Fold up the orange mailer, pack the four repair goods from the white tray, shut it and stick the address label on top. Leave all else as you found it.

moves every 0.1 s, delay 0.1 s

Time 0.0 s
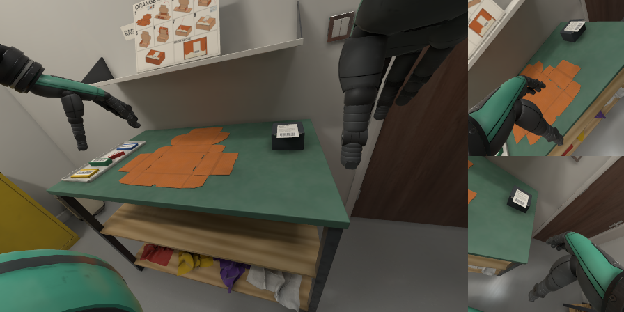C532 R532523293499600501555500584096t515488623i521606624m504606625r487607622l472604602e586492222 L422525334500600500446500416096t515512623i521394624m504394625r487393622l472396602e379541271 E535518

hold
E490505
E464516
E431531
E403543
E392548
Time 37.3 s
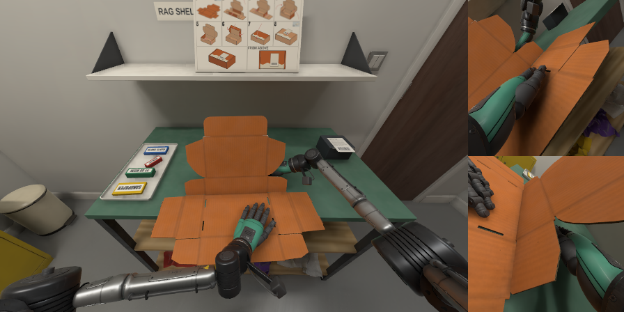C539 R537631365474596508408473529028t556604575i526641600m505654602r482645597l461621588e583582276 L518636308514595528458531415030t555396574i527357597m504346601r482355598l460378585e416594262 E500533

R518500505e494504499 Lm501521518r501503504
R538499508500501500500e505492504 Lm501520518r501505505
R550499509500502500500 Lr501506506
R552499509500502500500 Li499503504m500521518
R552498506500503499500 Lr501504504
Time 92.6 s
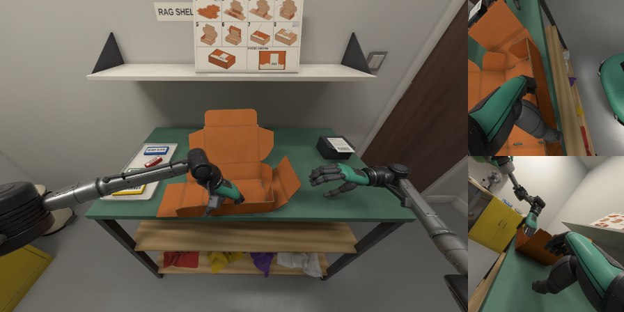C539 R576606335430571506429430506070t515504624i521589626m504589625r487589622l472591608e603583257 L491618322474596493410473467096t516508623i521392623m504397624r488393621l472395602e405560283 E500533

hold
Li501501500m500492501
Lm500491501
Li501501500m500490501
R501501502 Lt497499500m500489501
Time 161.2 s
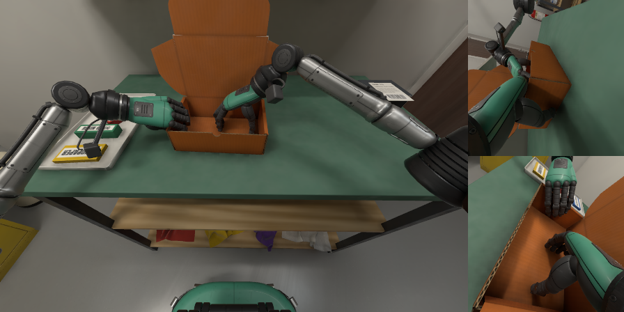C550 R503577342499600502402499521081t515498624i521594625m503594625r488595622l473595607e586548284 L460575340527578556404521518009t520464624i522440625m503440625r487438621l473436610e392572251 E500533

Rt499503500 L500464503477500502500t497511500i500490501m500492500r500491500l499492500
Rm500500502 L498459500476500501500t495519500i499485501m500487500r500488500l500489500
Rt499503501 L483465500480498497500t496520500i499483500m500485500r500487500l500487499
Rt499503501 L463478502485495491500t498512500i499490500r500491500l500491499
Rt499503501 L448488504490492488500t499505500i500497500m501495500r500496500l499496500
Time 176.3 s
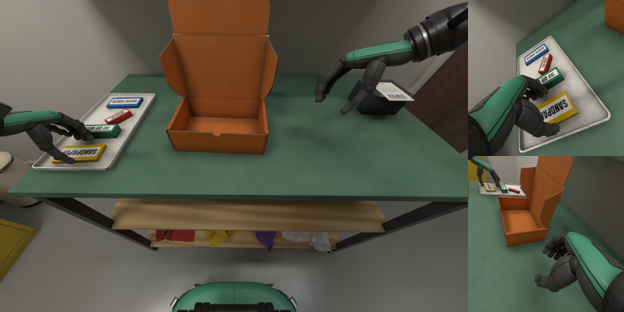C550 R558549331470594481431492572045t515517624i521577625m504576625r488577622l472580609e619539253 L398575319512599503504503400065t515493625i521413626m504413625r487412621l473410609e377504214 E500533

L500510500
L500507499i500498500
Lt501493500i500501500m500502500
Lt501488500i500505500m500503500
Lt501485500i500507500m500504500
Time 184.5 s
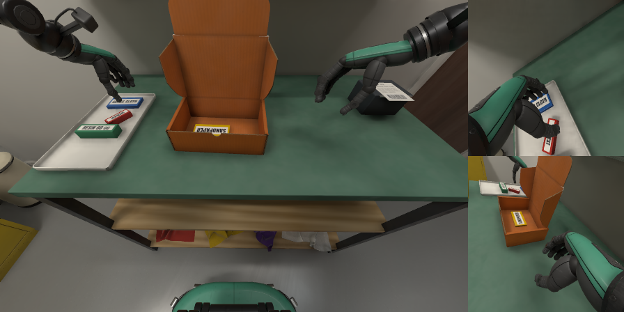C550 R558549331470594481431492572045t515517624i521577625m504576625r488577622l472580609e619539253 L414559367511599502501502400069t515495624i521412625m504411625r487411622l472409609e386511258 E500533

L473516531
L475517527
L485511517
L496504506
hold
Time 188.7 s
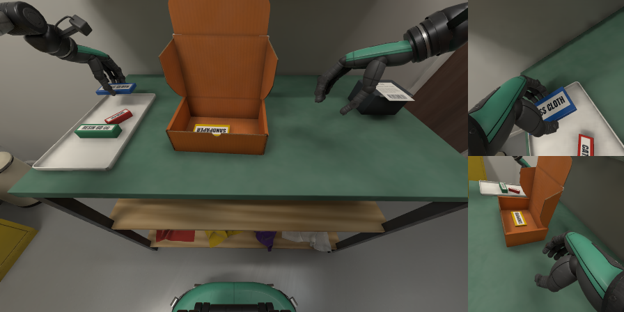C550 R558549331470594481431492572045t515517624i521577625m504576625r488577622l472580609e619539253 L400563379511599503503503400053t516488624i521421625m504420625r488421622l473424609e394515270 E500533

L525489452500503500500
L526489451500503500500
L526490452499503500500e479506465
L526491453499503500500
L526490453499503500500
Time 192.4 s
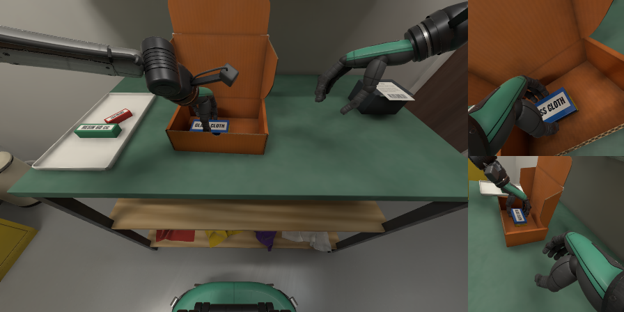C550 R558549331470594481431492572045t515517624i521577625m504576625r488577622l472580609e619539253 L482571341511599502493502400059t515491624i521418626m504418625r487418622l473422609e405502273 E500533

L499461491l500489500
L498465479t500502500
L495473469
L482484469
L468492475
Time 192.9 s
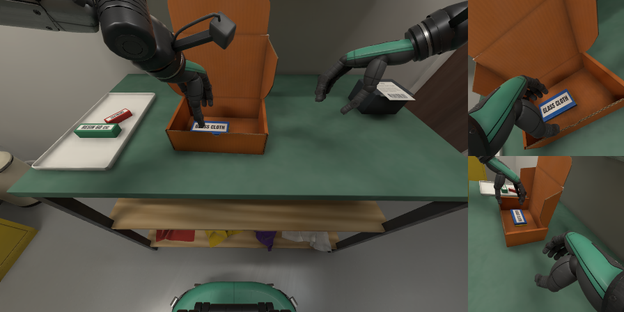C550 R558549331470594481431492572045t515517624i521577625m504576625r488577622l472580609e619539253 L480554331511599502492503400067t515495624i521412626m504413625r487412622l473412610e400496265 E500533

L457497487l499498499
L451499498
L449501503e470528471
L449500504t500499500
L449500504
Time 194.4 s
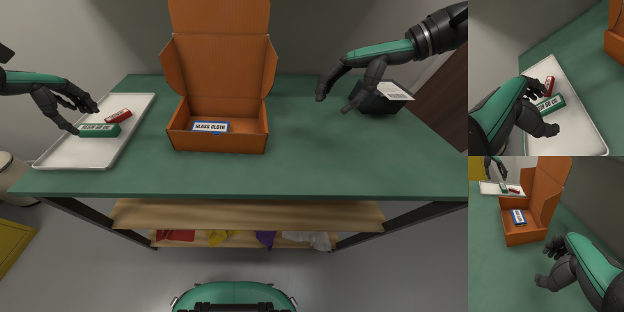C550 R558549331470594481431492572045t515517624i521577625m504576625r488577622l472580609e620539253 L403561331512599503504503400067t515494624i521412626m504413625r487412622l473414610e372530226 E500533

L474516523
L485510515
hold
L500499500
hold
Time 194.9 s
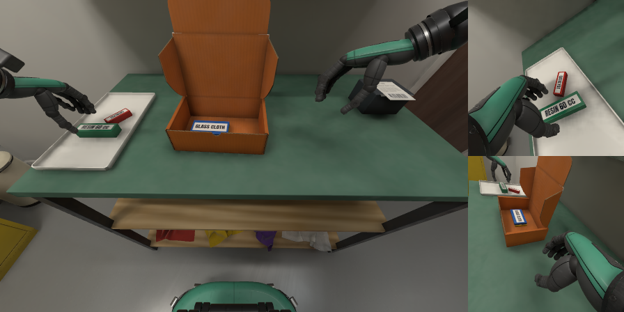C550 R558549331470594481431492572045t515517624i521577625m504576625r488577622l472580609e619539253 L394566338511599503505503400067t515494624i521412626m504413625r487412622l473414610e372527230 E500533

L501502500t500497500i500502500m500503500r500503500l499498499
L504511500500503500500t500492500i500508500m500508500r500509500l499504499
L506520500500506500500t500498500i500503500m500504500r500505500l499502499
L504521500t500495500i500502500r500505500l500504499
L501516500t500499500i500502500m500502500l500499499
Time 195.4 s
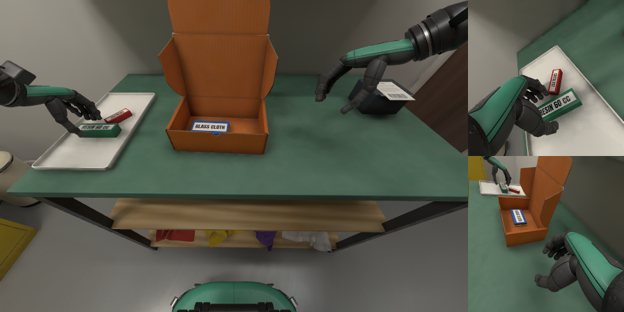C550 R558549331470594481431492572045t515517624i521577625m504576625r488577622l472580609e619539253 L396572338511599503500503400057t515490624i521417626m504418625r487419622l473417609e372527230 E500533

L500511500t500496500i500505500m500505500r500505500l500504500
L500508500t500496500
Lt500496500i500504500m500504500
Li500502500m500501500
Lt501492499i500505499m500502500
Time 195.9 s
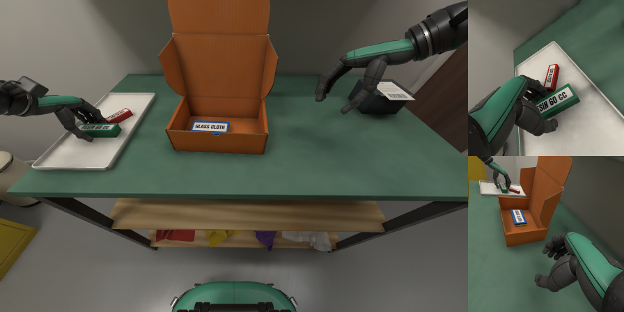C550 R558549331470594481431492572045t515517624i521577625m504576625r488577622l472580609e619539253 L396577338511599503500503400047t515485624i521423626m504423625r487424622l473421609e372528230 E500533

Lt501487498i500507499m500504499
Lr500506500l500507500
Lt500490498i500506499m500505499r500508500l500508500
Li499507499
L500497499t500491498i499508499m500504500r500502500l500504500
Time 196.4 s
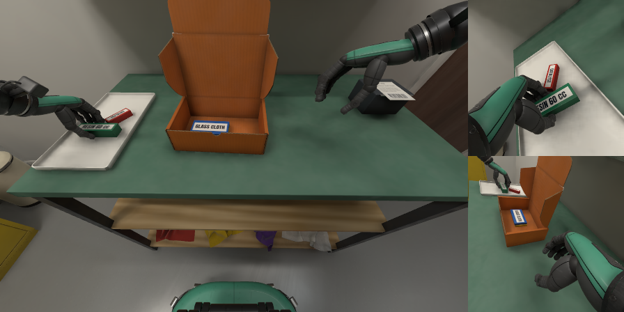C550 R558549331470594481431492572045t515517624i521577625m504576625r488577622l472580609e619539253 L396577338511599503500503400032t516475623i521428625m504428624r487429622l473428609e372528230 E500533

L500493499t500490498r500502499
L500485499t500489498m500503500l500503500
L501479499t500488498i500507499m500503500l500501500
L500473499i500508499r501500500
L500470499m500503499
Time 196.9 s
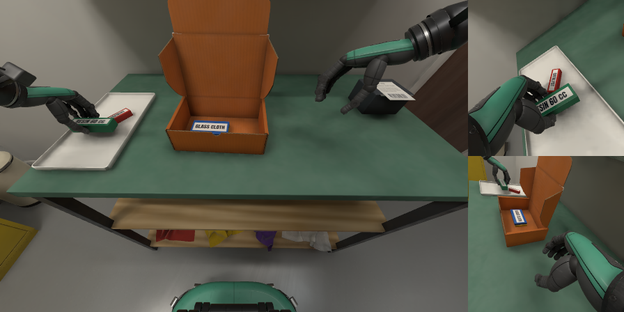C550 R558549331470594481431492572045t515517624i521577625m504576625r488577622l472580609e619539253 L396570338511599503500503400032t516476624i520429625m504429625r487430621l472431609e372527230 E500533

L500479500
hold
L500499500
hold
L503498499500501500500
L521492494500502500500
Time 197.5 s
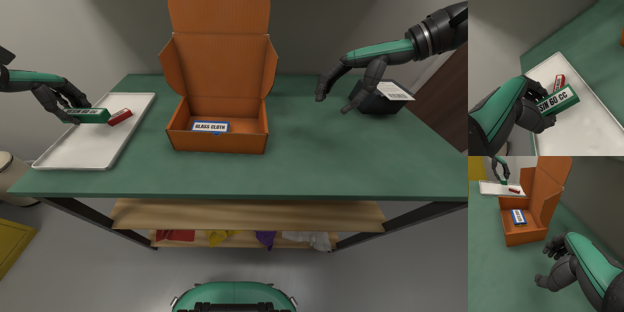C550 R558549331470594481431492572045t515517624i521577625m504576625r488577622l472580609e619539253 L396563338511599503500503400031t516476624i521430626m504429625r488429621l472430609e372526230 E500533

L540486488500503500500
L548483485500503500500
L549483486500503500500e501492506
L549486488499503500500e502490511
L550489489
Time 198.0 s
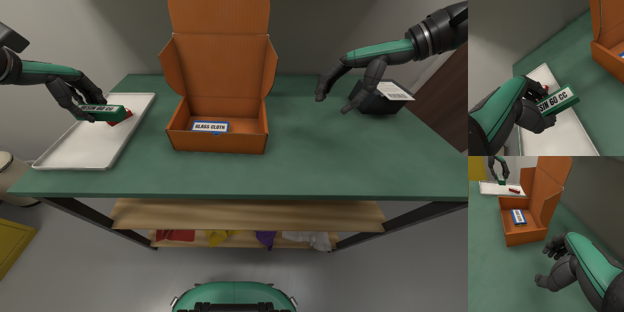C550 R558549331470594481431492572045t515517624i521577625m504576625r488577622l472580609e619539253 L415556332511599503495503400031t516476624i521430626m504429625r488429621l472430609e373523231 E500533

L552492490500502499500
L553493492
L553496494
L552498495
L552499495
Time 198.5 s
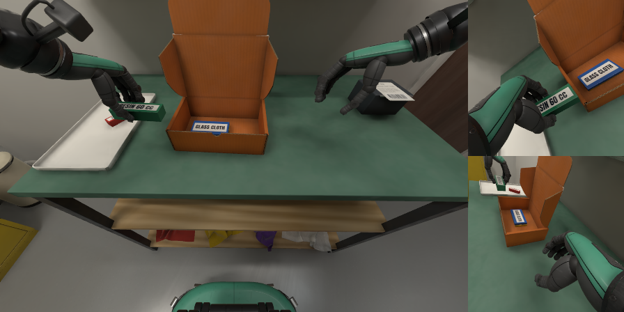C550 R558549331470594481431492572045t515517624i521577625m504576625r488577622l472580609e619539253 L444552328511599502492503400031t516476624i521430626m504429625r488429621l472430609e377513241 E500533

L553499496e524474530
L553500496e528476531
L551500498499500500500e531477530
L543502509
L533506521t500487497r499500500
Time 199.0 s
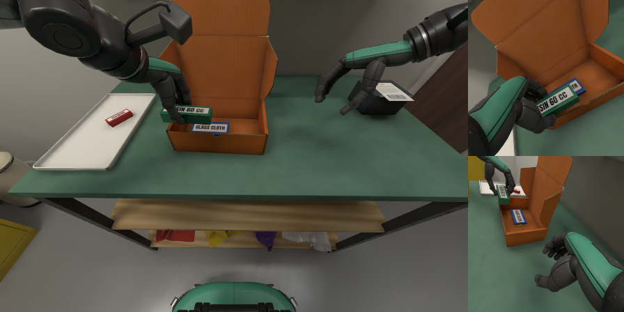C550 R558549331470594481431492572045t515517624i521577625m504576625r488577622l472580609e619539253 L472552326511599502492502400031t516476624i521430626m504429625r488429621l472430609e392498258 E500533

L517513528
L502521529
L492528522501500499500r500502500
L489531513
L492523506
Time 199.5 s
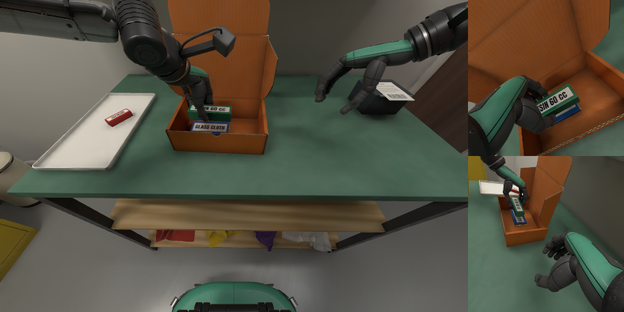C550 R558549331470594481431492572045t515517624i521577625m504576625r488577622l472580609e619539253 L481562339511599501492502400031t516476624i521430626m504429625r487429622l472430609e402498269 E500533

L496513502
L499508501
L499508500
hold
hold
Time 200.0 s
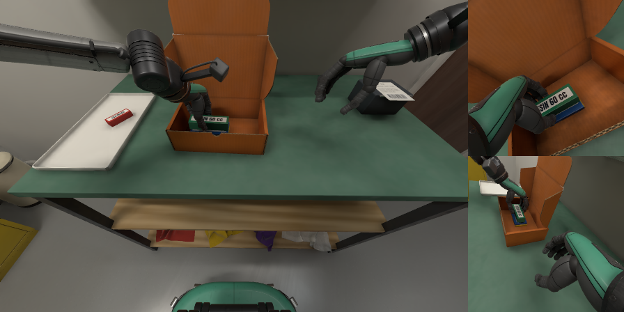C550 R558549331470594481431492572045t515517624i521577625m504576625r488577622l472580609e619539253 L479570341511599502492503400031t516476624i521430626m504429625r487430622l472430609e402501270 E500533

hold
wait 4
Lt499494499i500504499m500502500r500501500
L500498499t501500500i500501500m500501500r500501500
L500497499t500501500i500499500m500499500r500499500l500499500
L500495500t500501500i500498500m500498500r500498500l500498500
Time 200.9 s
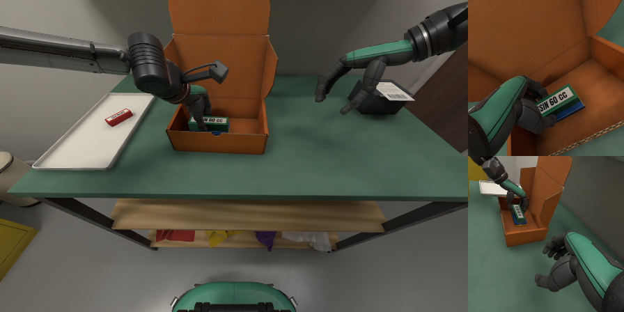C550 R558549331470594481431492572045t515517624i521577625m504576625r488577622l472580609e619539253 L479570340511599502492503400033t516477624i521429626m504429625r487430622l472430609e402501270 E500533

L500490500t500501500i500497500m500497500r500497500l500497500e499500499
L501484499t500502500i500497500m500497500r500496500l500496500e498498497
L505475495t500504500i500496500m500497500r500496500l500496500e501492496
L510467489r500496500l500494500e503487494
L506471476t499503500e496488488
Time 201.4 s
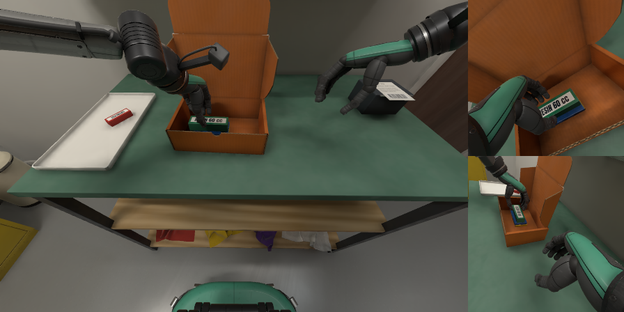C550 R558549331470594481431492572045t515517624i521577625m504576625r488577622l472580609e620539253 L480563340511599502492503400040t516480624i521425626m504425625r487425622l473426609e401499269 E500533

L497482465m500499500
L479489470
L464495481
L455499492
L453500500
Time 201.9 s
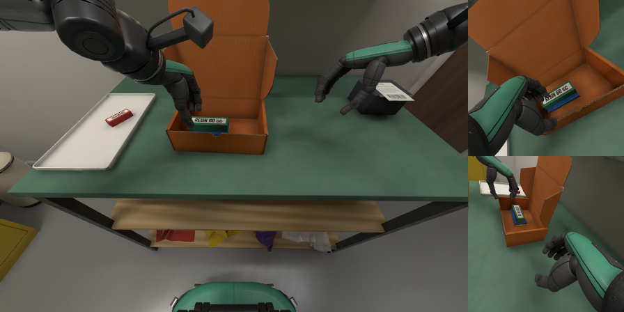C550 R558549331470594481431492572045t515517624i521577625m504576625r488577622l472580609e619539253 L473553327511599502493503400044t515483624i521423626m504424625r487423622l473421609e392498258 E500533

L452500504
L452500504e477527474
L452499503e480528475
L455500503500500501500
L472500502
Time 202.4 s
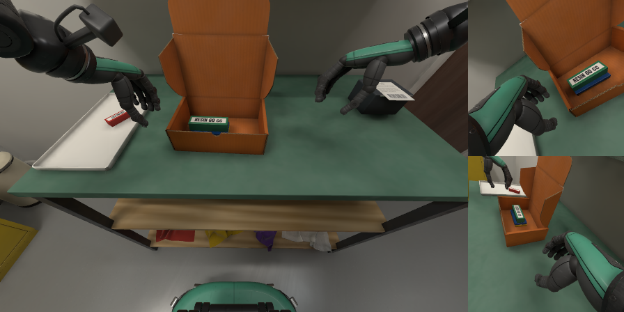C550 R558549331470594481431492572045t515517624i521577625m504576625r488577622l472580609e619539253 L447554327512599501492502400044t515483624i521423626m504424625r487423622l473421609e378512243 E500533

hold
hold
L501499500
hold
L498499500
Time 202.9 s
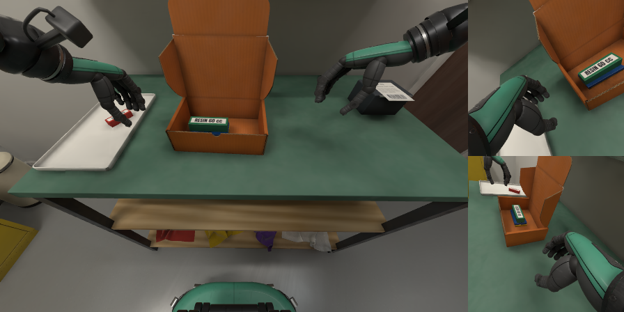C550 R558549331470594481431492572045t515517624i521577625m504576625r488577622l472580609e619539253 L440554328511599502492502400044t515483624i521423626m504424625r487423622l473421609e376515239 E500533

L494499500500499500500
L488498500501497501500
L481496501501495502500
L476495501501494502500e497502489
L471495500501493502500e496503486
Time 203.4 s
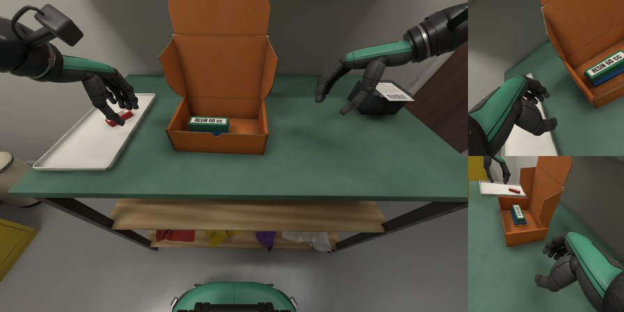C550 R558549331470594481431492572045t515517624i521577625m504576625r488577622l472580609e619539253 L435553328510599503496503400044t515483624i521423626m504424625r487423622l473421609e375517237 E500533

L468494499501492501500e495509485
L466495498501491501500e496510486
L465498498501491501500e496514486
L467499497501492500500e497517488
L470500496500492500500
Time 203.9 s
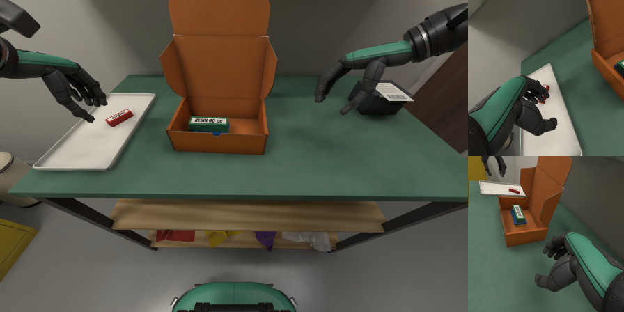C550 R558549331470594481431492572045t515517624i521577625m504576625r488577622l472580609e619539253 L417551328507600506512505401044t515483624i521423626m504424625r487423622l473421609e373522229 E500533

L474502497499493499500
L479505498499494498500e499519497
Re501500499 L485505499499495499500e501524502
L491505501498497499500e501524506
L497504503499499498500e503523511
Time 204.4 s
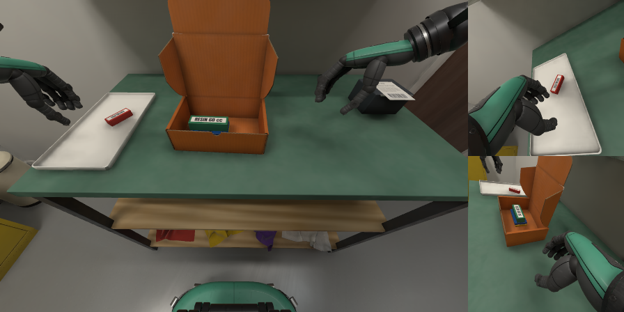C550 R558549331470594481431493572045t515517624i521577625m504576625r488577622l472580609e620538253 L404552326509599506524504403044t515483624i521423626m504424625r487423622l473421609e372532225 E500533

L503507504498500498500e504524515
L506505506e504517515
L508502507499502500500e504512514
L510501506499503500500
L511499506
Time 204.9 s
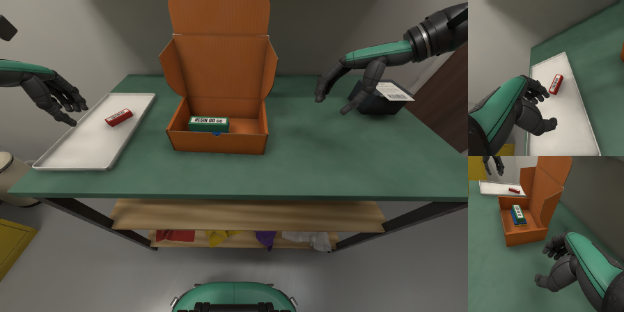C550 R558549331470594481431492572045t515517624i521577625m504576625r488577622l472580609e620538253 L406555329512599503523501403044t515483624i521423626m504424625r487423622l473421609e373543232 E500533

L510498505500502501500
L509499504500502501500e503503510
L507499503500502501500e502500507
L504498502e501499504
hold
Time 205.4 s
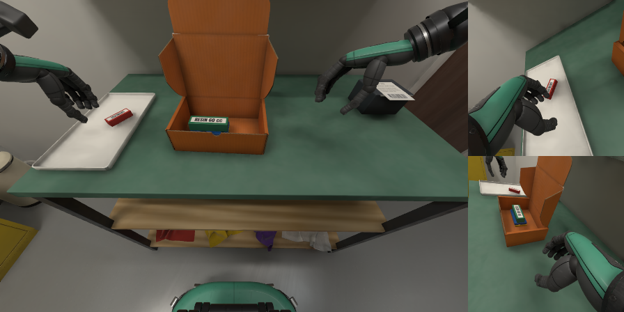C550 R558549331470594481431492572045t515517624i521577625m504576625r488577622l472580609e620538253 L411555332510599502519500402044t515483624i521423626m504424625r487423622l473421609e375546239 E500533

hold
L500500500
hold
Lt500499500i500502500r500501500
L498503507500493500500t500497500r500503500l500503500
L495508518499483500500t500493499i500504499m500502499
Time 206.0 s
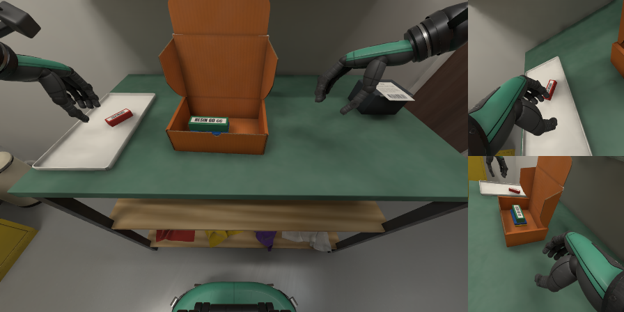C550 R558549331470594481431492572045t515517624i521577625m504576625r488577622l472580609e620538253 L411555332510599503520500402043t515482624i521424626m504424625r487423622l473422609e376546239 E500533

L494512526499476500500t500498500i500502500m500501500
L494513528500474500500t500494499i500504499m500502500
L493512527500474500500t500502500i501500500
L493512526500474501500
L494512527500473501500t500503501
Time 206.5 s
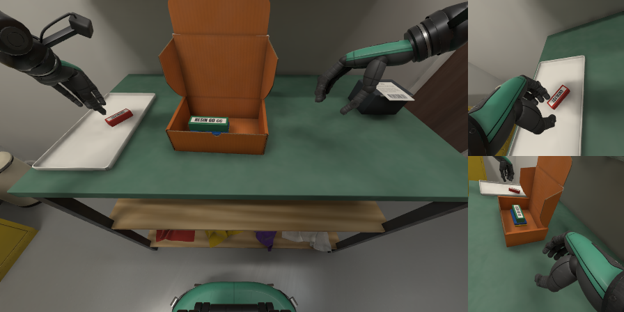C550 R558549331470594481431492572045t515517624i521577625m504576625r488577622l472580609e620538253 L408561346509599505561499420036t515478624i521428625m504426625r487426622l473424609e384552254 E500533

L493513527501473501500i500499500
L495510520501481501500
L498504509500491500500
hold
hold
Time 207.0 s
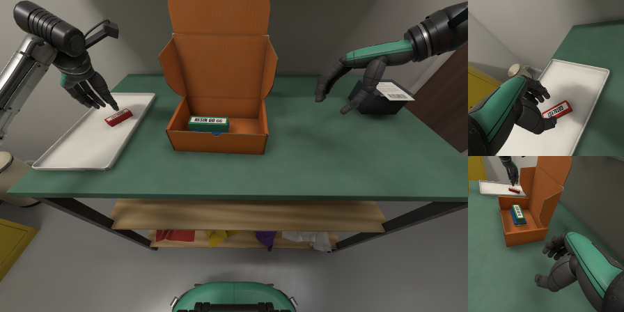C550 R558549331470594481431492572045t515517624i521577625m504576625r488577622l472580609e620538253 L406565356506599508583499444038t515480625i521426625m504426625r487426622l473424609e394554266 E500533

hold
hold
hold
L499500500
hold
hold
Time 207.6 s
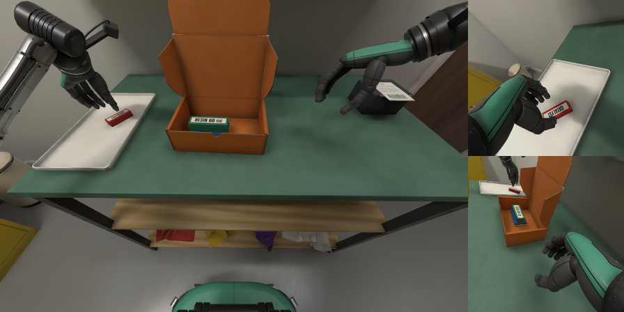C550 R558549331470594481431492572045t515517624i521577625m504576625r488577622l472580609e620538253 L406565356506599508583499444038t515480625i521426625m504426625r487426622l473424609e394554266 E500533

L501502500
L503511501500501500500
L504520502500502500500
L503521502
L501516501
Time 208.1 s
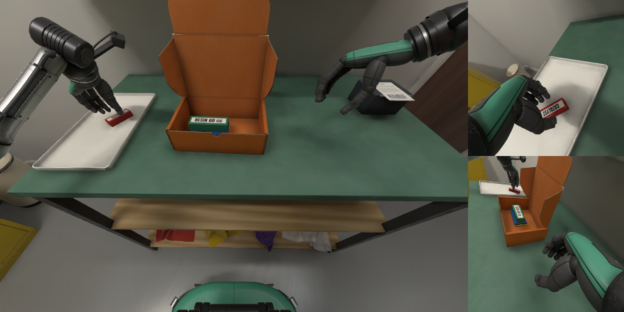C550 R558549331470594481431492572045t515517624i521577625m504576625r488577622l472580609e620538253 L407571357506599508582499443038t515480625i521426625m504426625r487426622l473424609e394556266 E500533

L500511500
L500507499
L500503499
hold
hold
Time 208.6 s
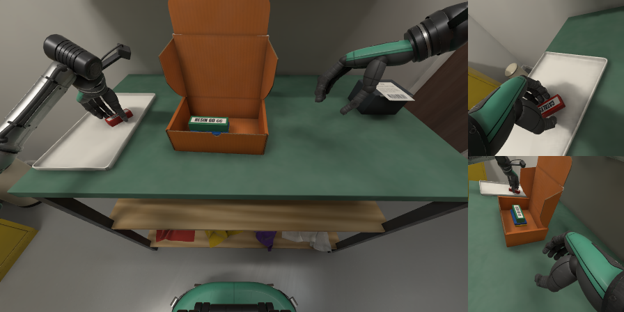C550 R558549331470594481431492572045t515517624i521577625m504576625r488577622l472580609e620538253 L407576357506599508582499443038t515480625i521426625m504426625r487426622l473424609e394558264 E500533

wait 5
Lt500494500i500504500m500504500r500506500l500504500
hold
Lt500495499i500504500m500504500r500506500l500504500
Lt500495499i500504500m500504500r500506500l500504500
Lt500496500i500504500m500504500r500506500l500505500
Li500504500m500504500r500506500l500505500
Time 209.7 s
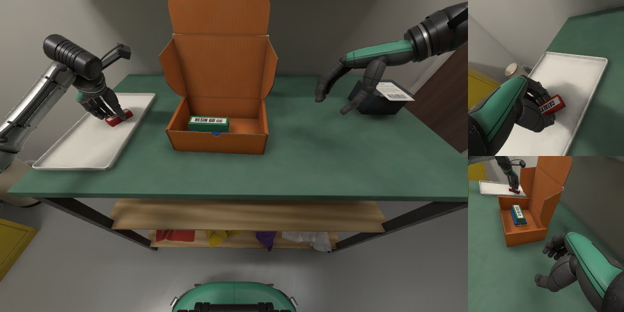C550 R558549331470594481431492572045t515517624i521577625m504576625r488577622l472580609e620538253 L407576357506599508582499443025t515472624i521432625m504432625r487434622l473430609e394558264 E500533

Lt500503500i500499500m500504500r500501500l500505500
Lm500504500l500506500
Lm500505500l500505500
Lt500493499i500503500m501500500r501502499l500501500
Lt500487498i499506499m501500499
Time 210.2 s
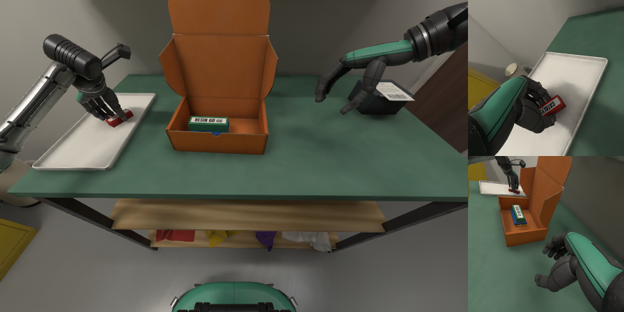C550 R558549331470594481431492572045t515517624i521577625m504576625r488577622l472580609e620538253 L407576357506599508582499443026t515475624i521432625m504437625r487436622l473439609e394558264 E500533

Lt501483496i499508498m500501498r500502499
L500498500t500486496m500504498
L500495500i500508498m500506498r500502499
L500489500t500488497
L501483499
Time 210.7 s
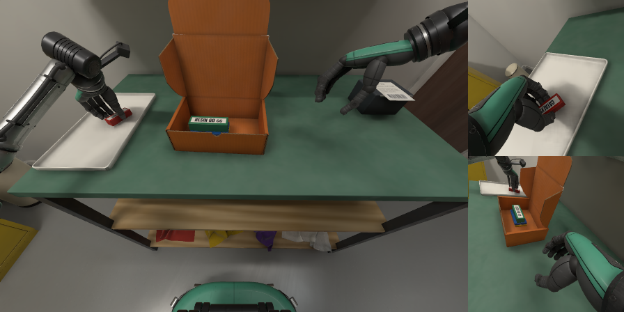C550 R558549331470594481431492572045t515517624i521577625m504576625r488577622l472580609e620538253 L407575357506599508582499443021t516471624i521434625m504436625r487438621l473437609e394558264 E500533

L501476499m500505499e500489506
L500470500e500486508
L499474500
L500487500
hold
